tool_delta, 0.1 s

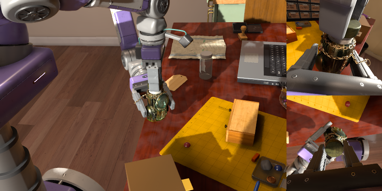R 0 442 726, 0 100 0, -16 0 -99, 42. L 2 524 717, 32 28 -91, -94 0 -33, 77. Camera 1362, -4 55 83, 100 8 0

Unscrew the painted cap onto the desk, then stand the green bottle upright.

R500500500500500499490 L500500500500500500490
